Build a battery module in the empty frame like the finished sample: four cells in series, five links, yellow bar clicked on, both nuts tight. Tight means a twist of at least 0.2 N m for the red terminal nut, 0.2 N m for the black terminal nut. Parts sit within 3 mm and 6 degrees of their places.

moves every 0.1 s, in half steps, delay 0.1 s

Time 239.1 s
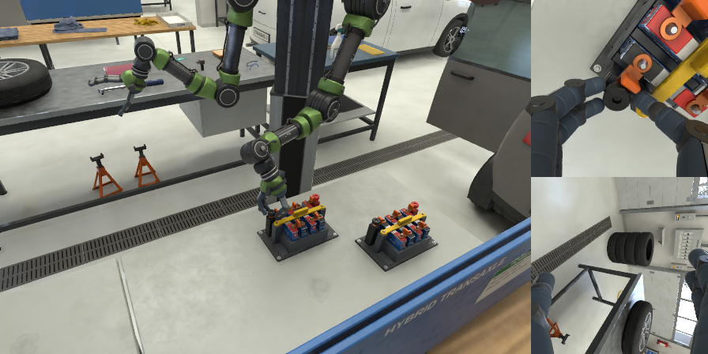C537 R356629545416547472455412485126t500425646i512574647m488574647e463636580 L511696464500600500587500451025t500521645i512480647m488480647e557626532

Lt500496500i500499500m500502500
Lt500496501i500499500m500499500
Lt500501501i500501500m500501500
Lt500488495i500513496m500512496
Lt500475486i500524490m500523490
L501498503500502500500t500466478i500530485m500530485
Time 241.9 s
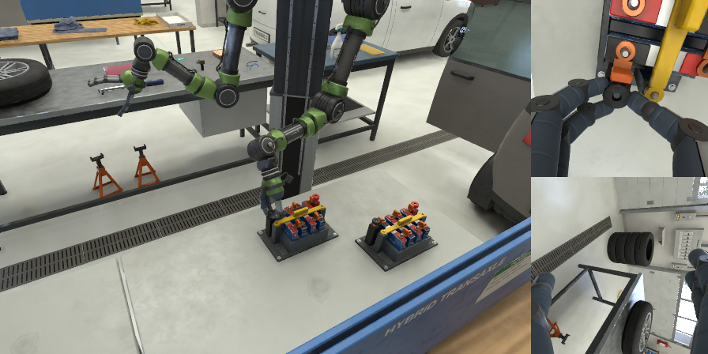C537 R356630545416547472455412485126t500425646i512574647m488574647e464636580 L510696463499600500555500416013t500515644i512481647m488488645e563631538

Lt500499500i500501500m500501500
L512494507t500501500i500499500m500499500
L510492506t500502500i500498500m500499500
L508486506t500503500i500497500m500498499
L506476507t500499500i500501500m500503499
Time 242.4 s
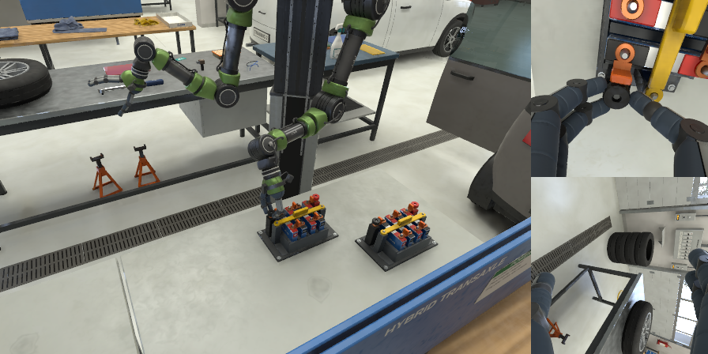C537 R356629545416547472455412485126t500425646i512574647m488574647e464636580 L510695463499600500555500416020t500518644i512479647m488483647e563631539

L502466512t500508500i500493500m500492499
L493456521t500517501i500485500m500481499
L480438542t500519501i500484499m500478499
L469420565m500486500
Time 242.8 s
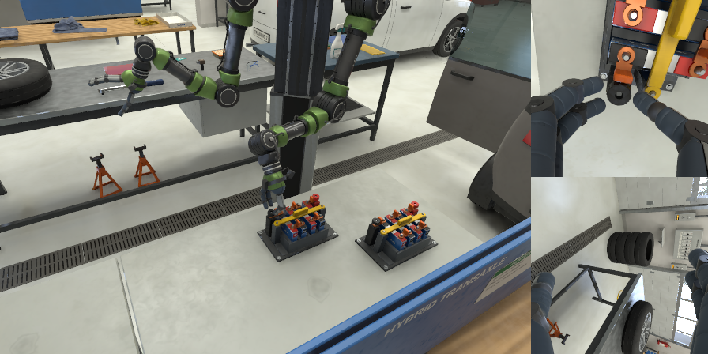C537 R356629545416547472455412485126t500425646i512574647m488574647e463636580 L510690466499600500554500416042t500529645i512470647m488471646e564631540

L458408584
L455408592i500498500
L462424582t500501500
L472444562t500501500
